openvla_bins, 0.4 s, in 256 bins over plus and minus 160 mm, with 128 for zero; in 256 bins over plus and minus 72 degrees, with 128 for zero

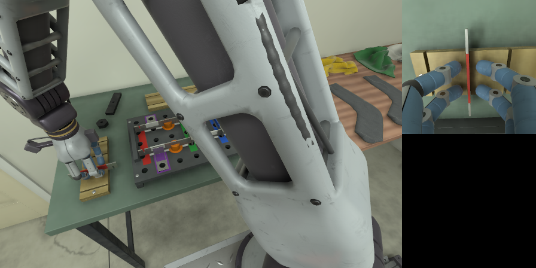R -298 94 529, 0 68 74, -32 -70 64, 18, tips 18 -17 146, 18 17 146, -18 17 146, -18 -17 146. Camera 461, 0 -68 -73

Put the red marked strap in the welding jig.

128 128 129 128 128 128 16 128 132 128 128 124 128 128 124 128 128 131 128
